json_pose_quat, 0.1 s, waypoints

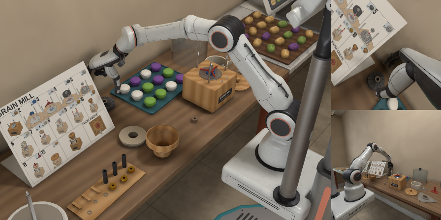R 809 169 94, 0 0 -100, 89 46 0, 100, tips 21 6 177, 34 128 178, 9 126 178, -14 57 94, -30 56 84. Base. Camera -418 1211 1275, 50 -59 -63, -76 -65 1
{"arm": {"position": [0.809, 0.169, 0.094], "rotation": [0.000, 0.518, 0.856, 0.001], "gripper": 0.100, "thumb": [0.021, 0.006, 0.177], "index": [0.034, 0.128, 0.178], "middle": [0.009, 0.126, 0.178], "ring": [-0.014, 0.057, 0.094], "little": [-0.030, 0.056, 0.084]}, "base": [0.000, 0.000, 0.000]}

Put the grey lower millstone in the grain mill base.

{"arm": {"position": [0.812, 0.168, 0.065], "rotation": [0.000, 0.520, 0.854, 0.003], "gripper": 0.101, "thumb": [0.022, 0.006, 0.177], "middle": [0.009, 0.129, 0.178]}, "base": [0.001, 0.000, 0.000]}
